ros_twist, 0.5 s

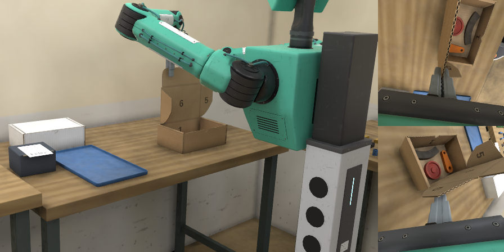R 613 -160 188, -19 71 -67, 21 70 68, 0. L 603 73 285, -3 0 -100, -100 1 3, 2. Base. Camera -840 1307 571, 71 -66 -25, -67 -74 5

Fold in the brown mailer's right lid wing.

right_twist: {linear: {x: -0.128, y: 0.080, z: -0.001}, angular: {x: -0.02, y: -0.69, z: 0.00}}
right_gripper: {position: 0.000}
left_twist: {linear: {x: 0.002, y: 0.001, z: 0.001}, angular: {x: 0.00, y: -0.01, z: 0.00}}
left_gripper: {position: 0.000}
cmd_vel: {linear: {x: 0.000, y: 0.000}, angular: {z: 0.000}}
